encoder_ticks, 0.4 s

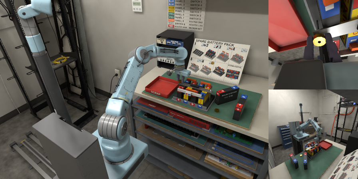R joints -17 57 -41 65 13 82 -39, 712 -24 134, 1 -1 -100, -13 -99 0, 25. Torso joints 581. Base. Camera -374 -525 836, 64 54 -54, 60 -80 -9
1857,2698,1578,2786,2192,2981,1608,25,581,0,0,2048

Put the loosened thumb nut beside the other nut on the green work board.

1926,2636,1754,2830,2055,2913,1107,0,581,0,0,2048
